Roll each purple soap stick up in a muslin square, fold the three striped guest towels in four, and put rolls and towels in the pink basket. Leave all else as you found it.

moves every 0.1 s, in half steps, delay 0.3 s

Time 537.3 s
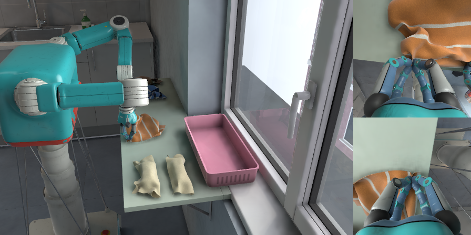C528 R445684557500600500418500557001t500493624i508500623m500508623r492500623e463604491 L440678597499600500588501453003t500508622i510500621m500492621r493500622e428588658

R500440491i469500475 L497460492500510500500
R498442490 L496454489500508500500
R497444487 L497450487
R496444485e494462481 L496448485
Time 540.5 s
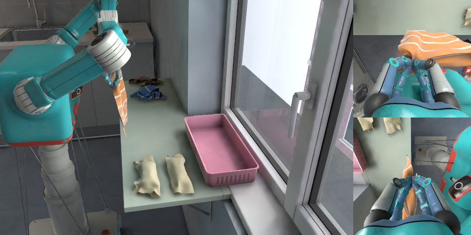C528 R437617542499600500418500557002t500493624i506500623m500508624r492500623e452565471 L431616582499600500582501442003t500508622i510500621m500492621r493500622e413555652

hold
hold
hold
hold
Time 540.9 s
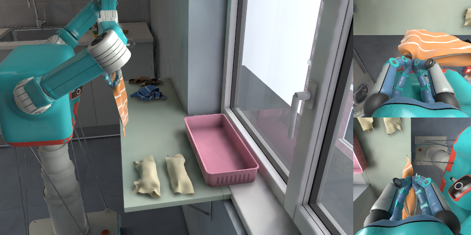C528 R437617542499600500418500557002t500493624i506500623m500508624r492500623e452565471 L431616582499600500582501442003t500508622i510500621m500492621r493500622e413555652

hold
hold
hold
hold
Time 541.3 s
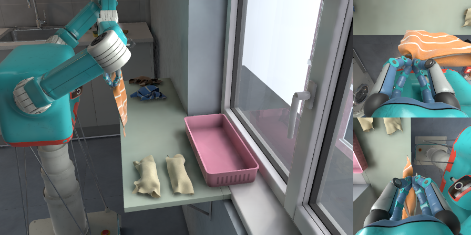C528 R437617542499600500418500557002t500493624i506500623m500508624r492500623e452565471 L431616582499600500582501442003t500508622i510500621m500492621r493500622e413555652

R487500498 L487500498
R476504495 L477504497501500498500
R465508494 L466508496
R462512492 L462514495
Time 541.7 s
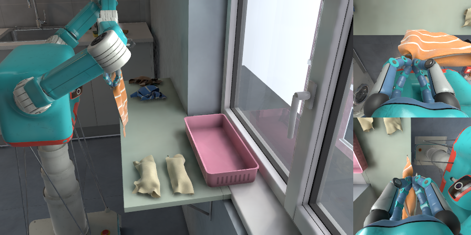C528 R436617542499600500418499557002t500493624i506500623m500508624r492500623e451565471 L430617582499600500582501442003t500508622i510500621m500492621r493500622e413555652

R470522494 L469522496
R480530495 L479530498
R490538497 L489538499
R498542499 L497542501
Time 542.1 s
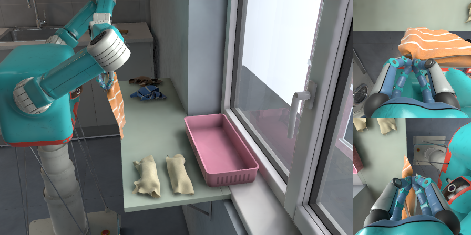C528 R429621541500600500418500557002t500493624i506500623m500508624r492500623e452565472 L423620581500600500582500442003t500508622i510500621m500492621r493500622e412554651

R503544499e509518504 L502542501e513512496
R504542500 L504540502e513512496
R513536502 L512536504500500500500e515516496
R523530503 L522530504
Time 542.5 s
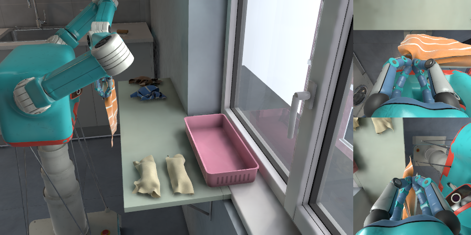C528 R428629541499600500418499557002t500493624i506500623m500508624r492500623e453568473 L422629581500600500582500442003t500508622i510500621m500492621r493500622e415557651

R533524505 L533524505
R539518506 L539518506
R541516507 L540516509
R541516507 L541516507
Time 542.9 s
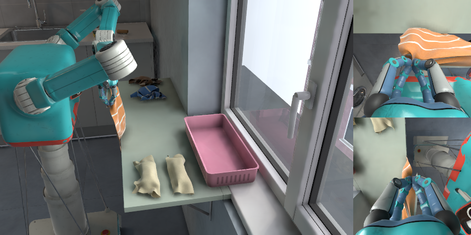C528 R434638541499600500418499557002t500493624i506500623m500508624r492500623e456573473 L428637582500600500582500442003t500508622i510500621m500492621r493500622e419561650

R541516507 L541516507
R541516507 L541516507
R541514507 L541516507
R541516507 L541516507
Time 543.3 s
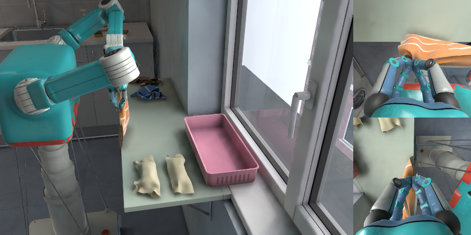C528 R443642543499600500418499557002t500493624i506500623m500508624r492500623e458578473 L437642584499600500582501442003t500508622i510500621m500492621r493500622e422566651

R541516507 L541516507
R541516507e504510506 L541516507
R541516507 L541516507
R539516506 L541518507
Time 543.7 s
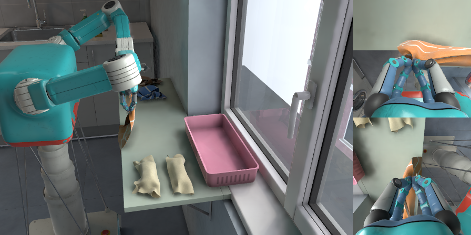C528 R453646545499600500418499557002t500493624i506500623m500508624r492500623e459582473 L447646586499600500582501442003t500508622i510500621m500492621r493500622e425571650

R539520506 L539520506
R538522508 L538522505e511516492
R537522507 L538522505498500499500e511516492
R537522507 L538522505
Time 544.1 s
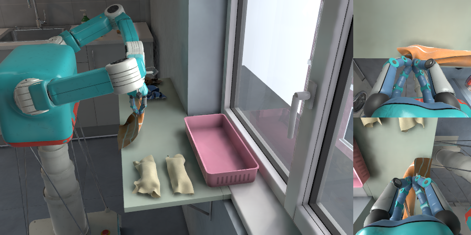C528 R462651546499600500418500557002t500493624i506500623m500508624r492500623e461585475 L456650587499600501582501442003t500508622i510500621m500492621r493500622e427575649

R537524507 L537524507
R537524507 L537524507
R537524507 L538524505
R538522505 L538524505
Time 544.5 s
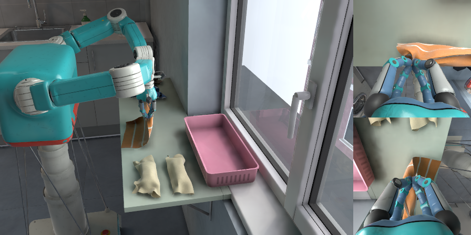C528 R471657548499600500418500557001t500493624i506500623m500508624r492500623e462590477 L465656589499600500582501442003t500508622i510500621m500492621r493500622e430580648

R538522505 L538522505
R538522508 L539520506
R540518509 L539518506
R541514507e500512518 L541514507
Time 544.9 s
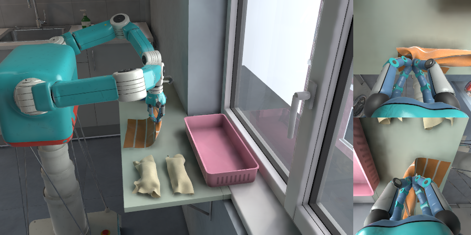C528 R479662549499600500418500557001t500494624i506500623m500508624r491500623e463594479 L473662590499600500582501442003t500508622i510500621m500492621r493500622e432584646

R541512507e500508522 L542512505
R541508507 L541510507
R532506507 L533506505
R521504504 L522504504
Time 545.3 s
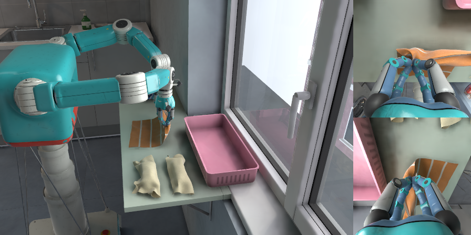C528 R489667551499600500418500558001t500494624i506500623m500508624r491500623e463598485 L483666592499600500582501443003t500508622i510500621m500492621r493500622e435591641

R510500503 L511500501
hold
hold
hold
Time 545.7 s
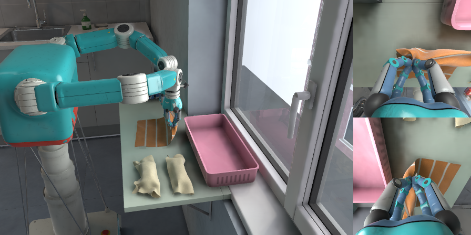C528 R495668552499600500418500558001t500494624i506500623m500508624r491500623e463600488 L489668593499600500582501443003t500508622i510500621m500492621r493500622e437594638

hold
R490494502500504500500 L495494502501504498500
R480490504500508500500 L488492505501508498500
R472486506500512500500 L485488508500512500500
R469486509500514500500 L482486509500514500500
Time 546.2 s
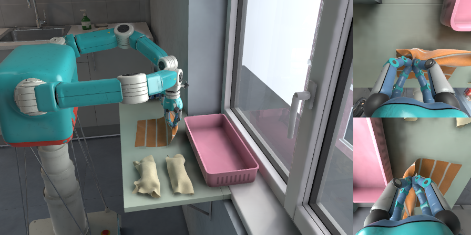C528 R494668552499600500419500559001t500494624i506500623m500508624r491500623e463600488 L489668593499600500581501442003t500508622i510500621m500492621r493500622e436594638

R464490509500512500500 L479492507500512500500
R463498506500508500500 L474500507500510500500
R465508503500504500500 L471508504
R467514499 L469514500
